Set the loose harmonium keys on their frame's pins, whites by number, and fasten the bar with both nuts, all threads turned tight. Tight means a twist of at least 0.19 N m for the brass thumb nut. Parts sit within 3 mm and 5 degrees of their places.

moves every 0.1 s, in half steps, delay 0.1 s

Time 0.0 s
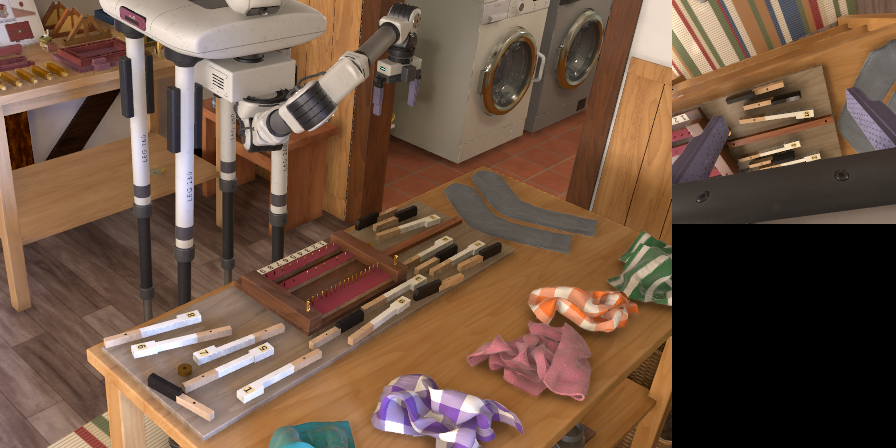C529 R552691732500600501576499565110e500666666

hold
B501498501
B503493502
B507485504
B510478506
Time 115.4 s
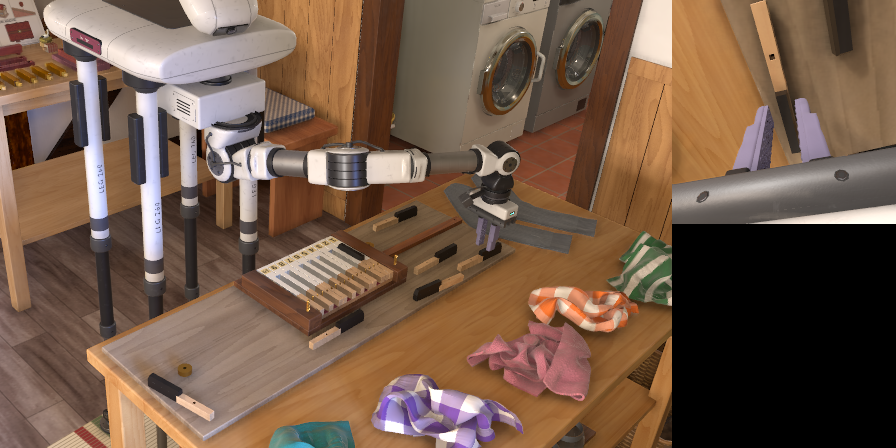C529 R609750666500600501434499576022e523690639

R500520500
R500510500
hold
hold
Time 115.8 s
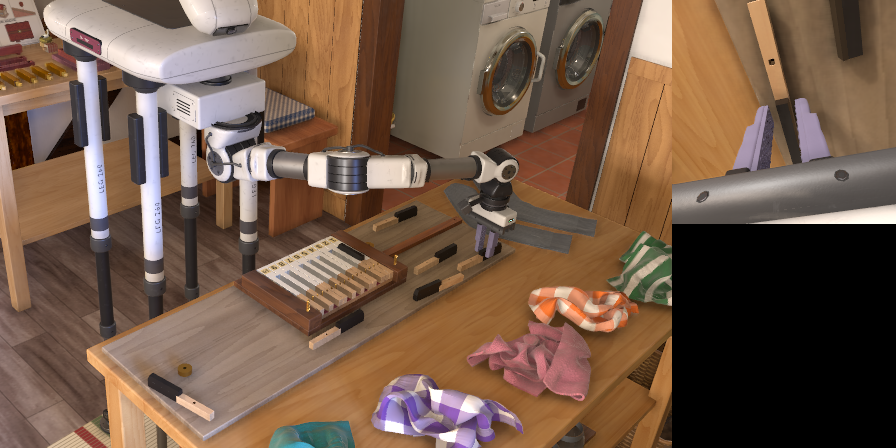C529 R609753665500600501434499576022e523691638

R500498500500500500485
hold
hold
hold
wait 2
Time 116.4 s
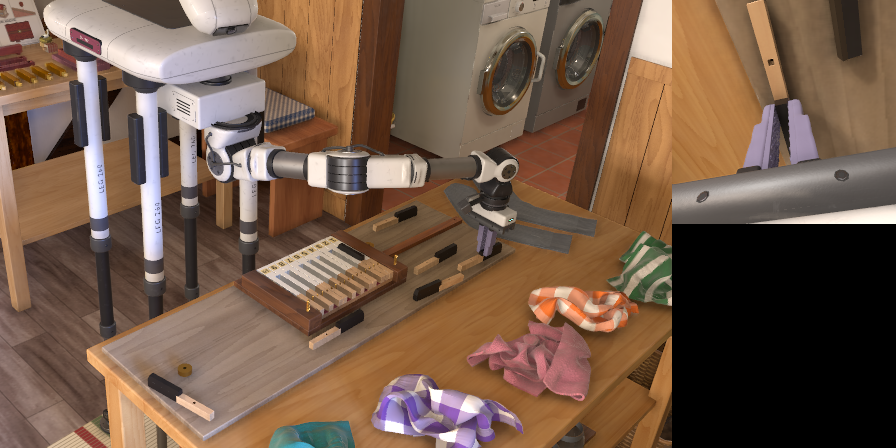C529 R609752665500600501434499576010e523691638

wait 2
R498488501
R494472499500496500500
R475440492500484500500
R452416482500472500500
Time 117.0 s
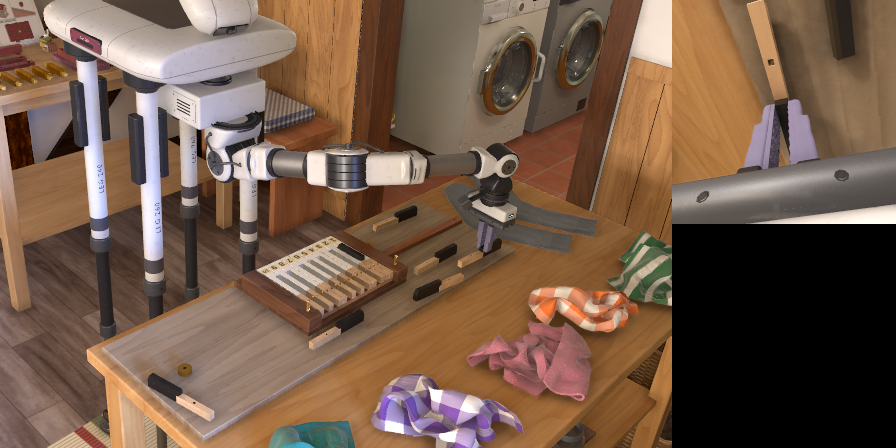C529 R608748665500600501432499574010e522690638

R418406468500454500500
R389416460500436500500e402458432
R373444456498426501500e389476425
R369474454500424503500
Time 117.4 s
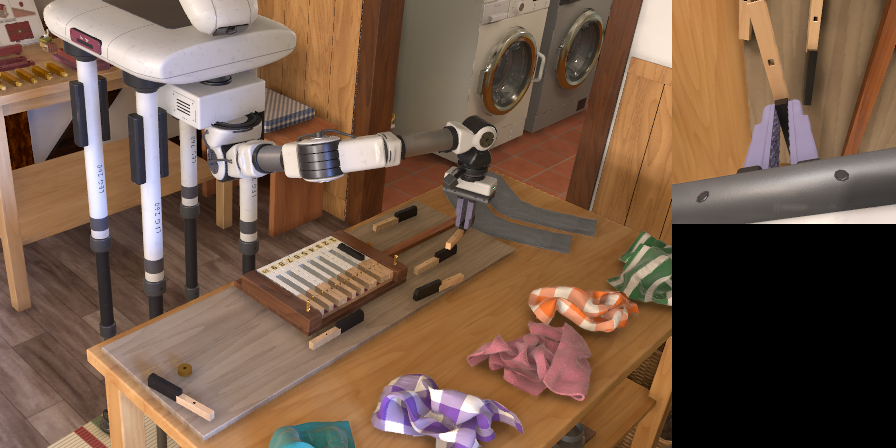C529 R589730659501600501410501543010e507680628

R367492452500422503500
R367500452501422502500
R366502454501422502500
R367502455500422503500e375540456
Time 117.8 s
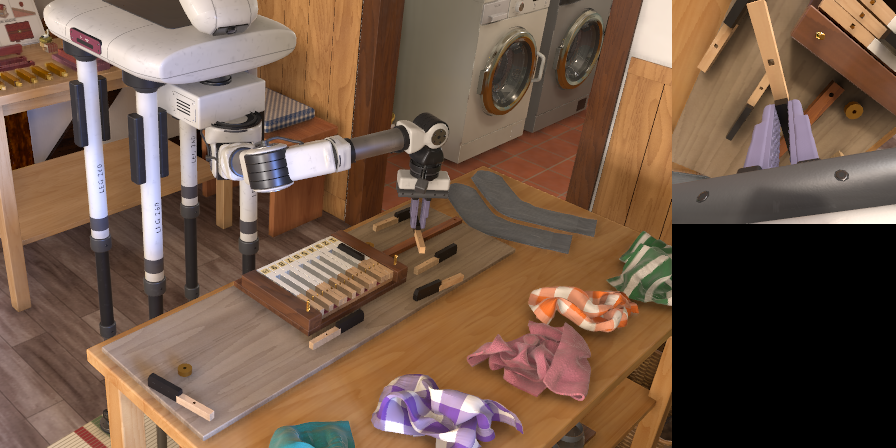C529 R558728647501600500402501481010e475681612

R371504454500424503500
R380510458501430502500e375532482
R404530466501444502500e390520493
R433552477501460502500e422530495
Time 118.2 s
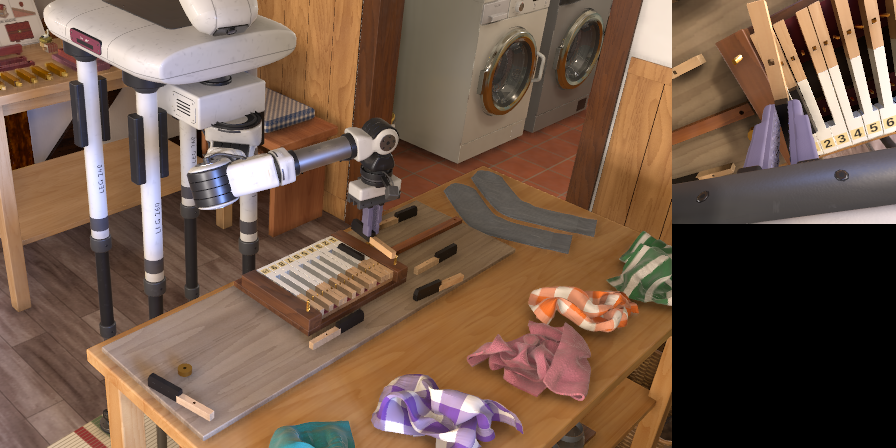C529 R535730639502600500421501439010e454688607

R464554487501478502500
R486538496
R497518500
R500506500
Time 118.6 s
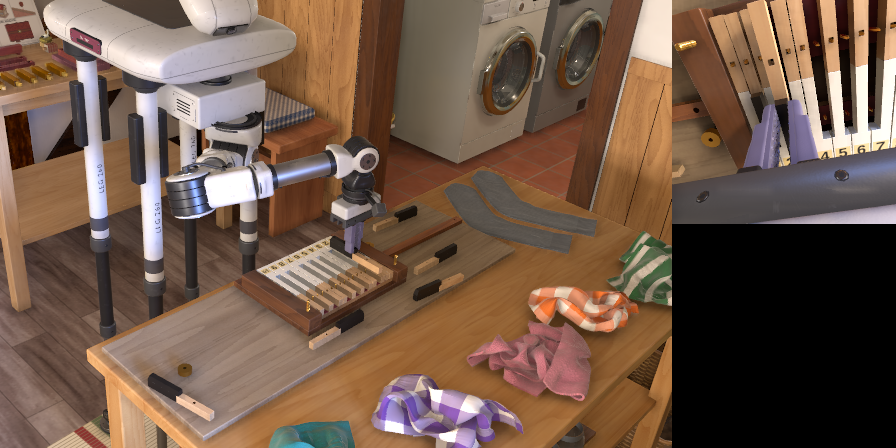C529 R528739637501600500430501429010e443693606

hold
hold
R500502500
R499504498
R499508498
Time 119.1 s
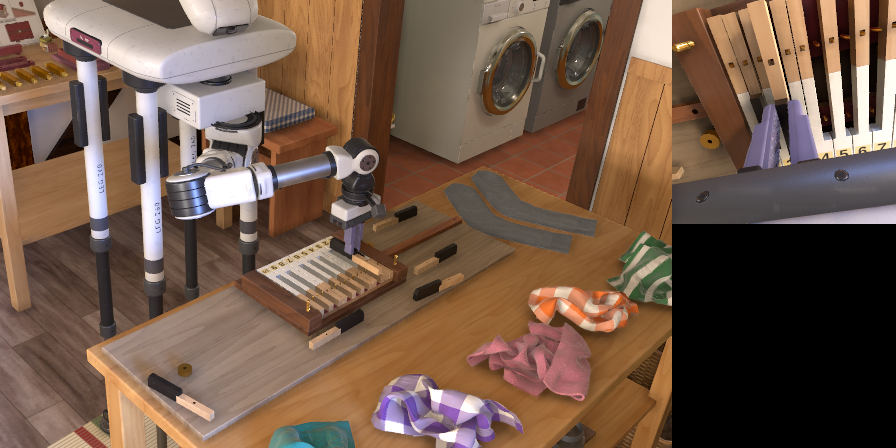C529 R528740637501600500430501429010e443694606

R500512500
R500514500
R500516500
R500516500
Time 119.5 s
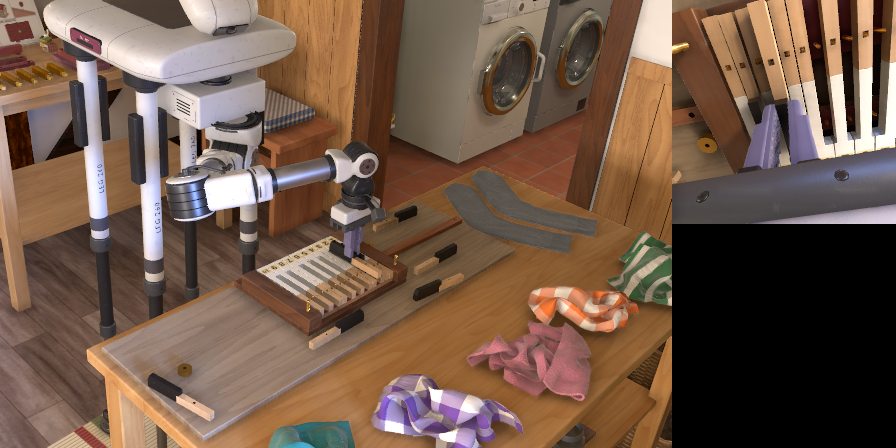C529 R528742637501600500430501429010e443695606

R500516500
R500514500
R500512500
hold
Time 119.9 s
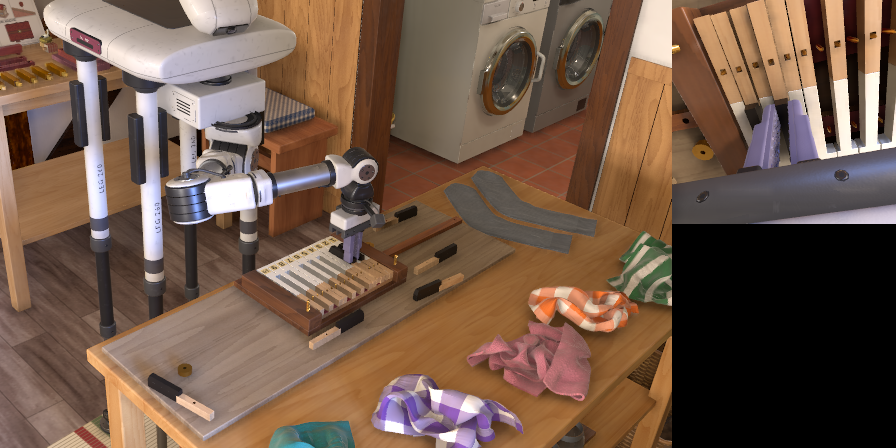C529 R528746637501600500430501429010e443696606

R500502500
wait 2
R500502500500498500505
hold
R500502500500500500500
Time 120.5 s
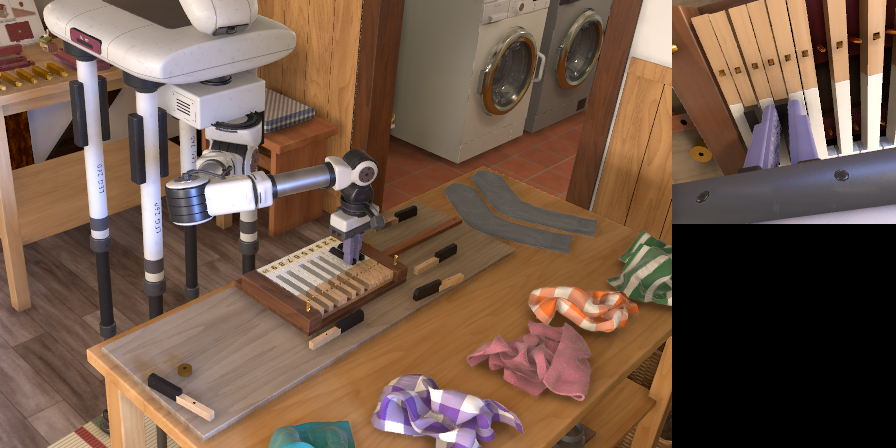C529 R528746637501600500430501428015e443696606

hold
hold
hold
R500488500
R500478500
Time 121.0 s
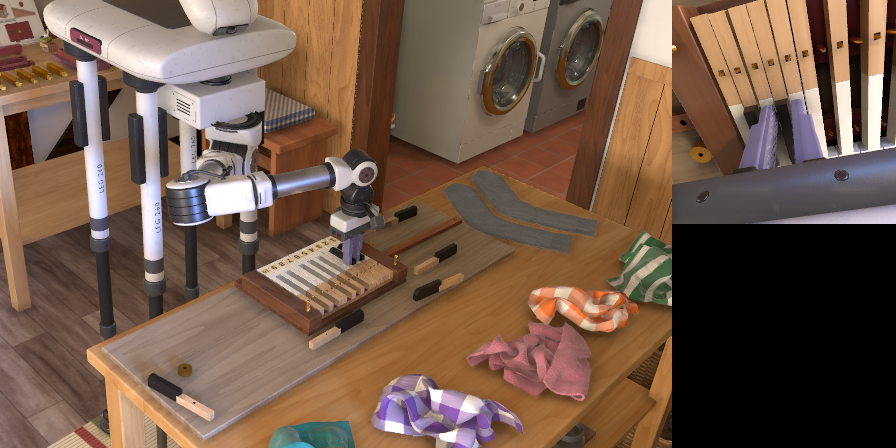C529 R528745637501600500430501429015e443696606

R500474500
R501478502500496500500
R505488509500480500500
R509496521500462500507
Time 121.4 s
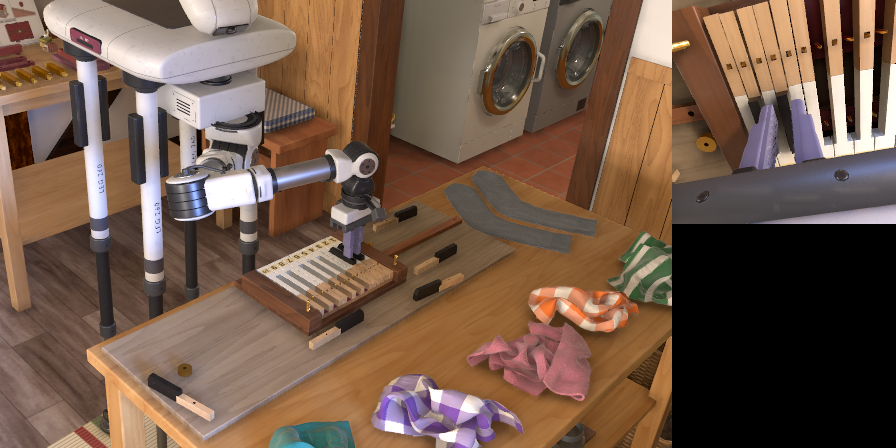C529 R528741638501600500434501425015e444694606

R515500534501438502500
R522500544501416502500
R524500550500402500500e552504497
R524500553498398501500e552488502
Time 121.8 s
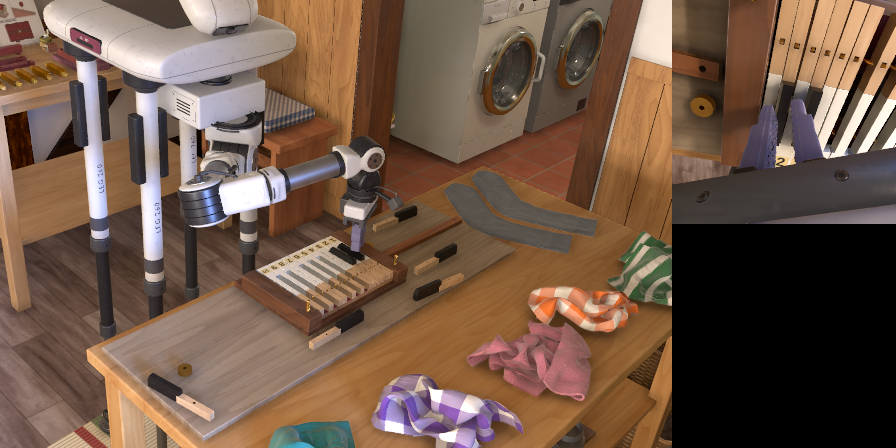C529 R532741645500600501476501403015e450696605

R524500553498398501500
R527500553501398502500
R526500551501398502500e558502505
R526500551500400500500e554486510
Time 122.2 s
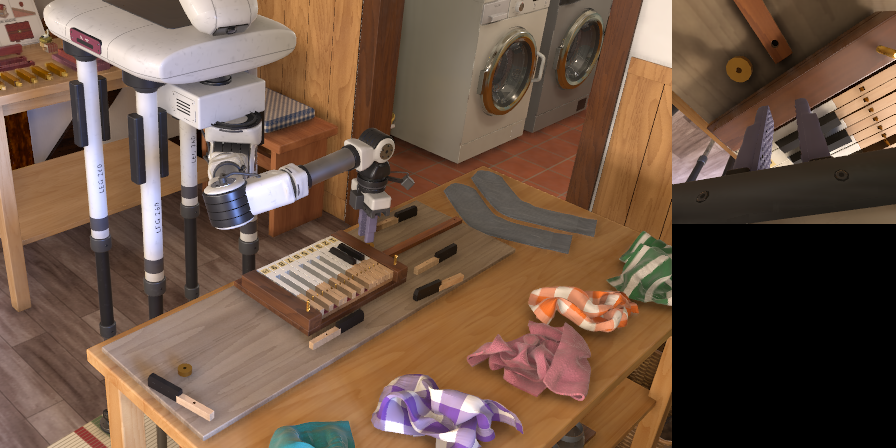C529 R537741656499600500550501413022e462697605

R524500553500400500500e557496511
R524500553501398502500
R526502551501398502500e561502515
R527500553500398500500e552484517
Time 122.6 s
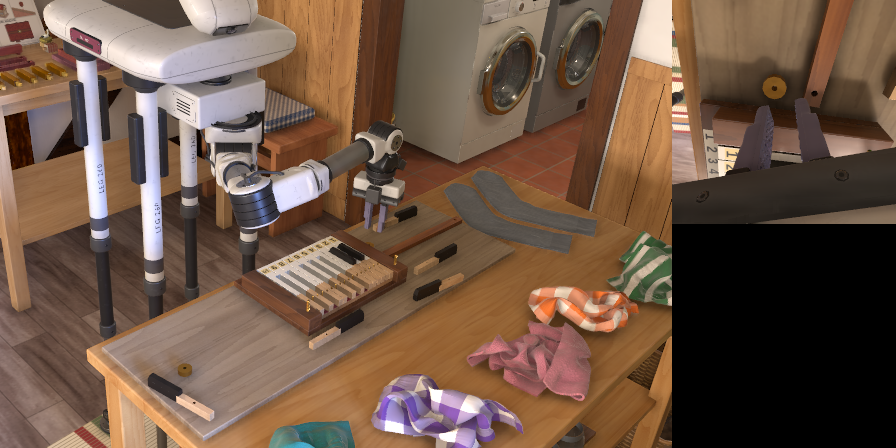C529 R542741668499600500596501471022e475696607

R525500554500398500500
R524500553500398500500
R526500551500398500500e559518519
R526500551501398502500e550490524
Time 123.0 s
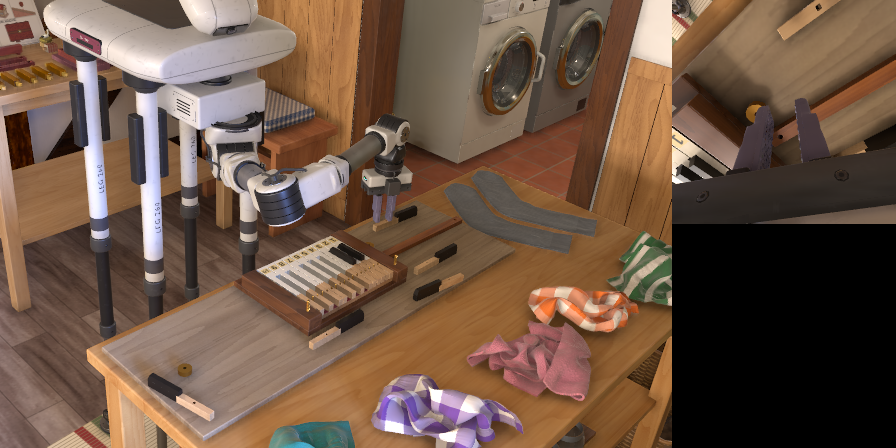C529 R548741679500600499590500544022e488696611

R525500554501398502500e548488525
R525500554502398499500e554506529
R525500554500398500500e558522528
R524500553500398500500e549496533
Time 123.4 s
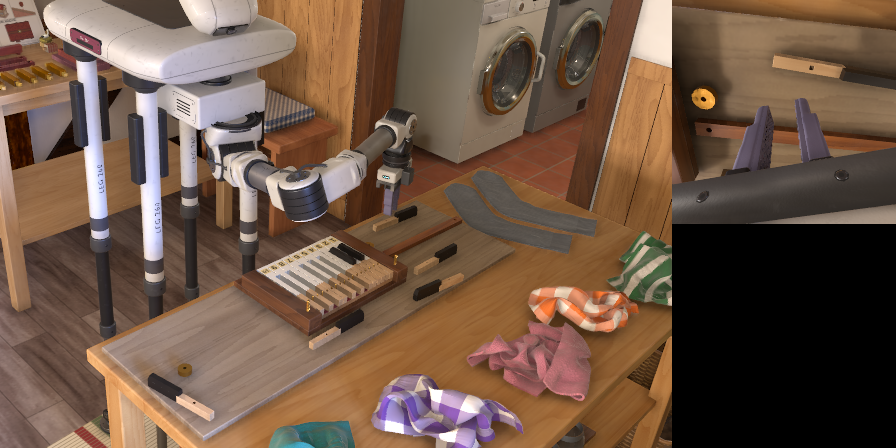C529 R554741692501600500526500597022e502697619

R526500551501398502500e545488534
R526500551501400502500e547504534
R522502547500408500500
R518504539500422500500
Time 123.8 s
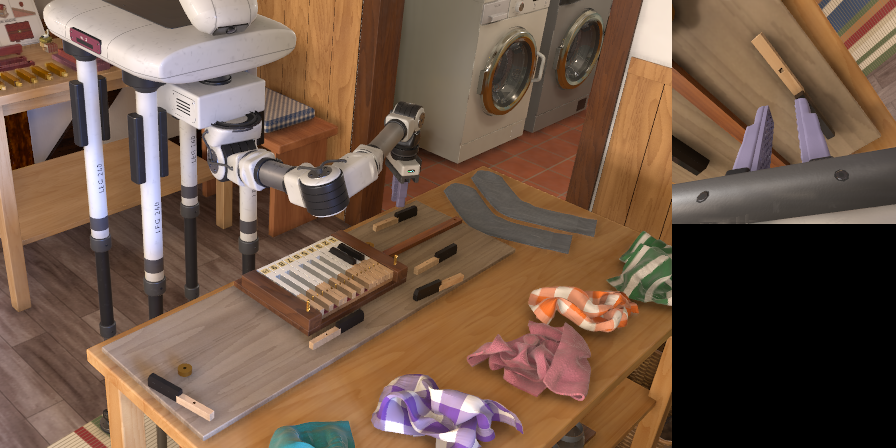C529 R558741701500600501462499593022e510697624

R511504527500450500500
R506506513500474500500
hold
hold
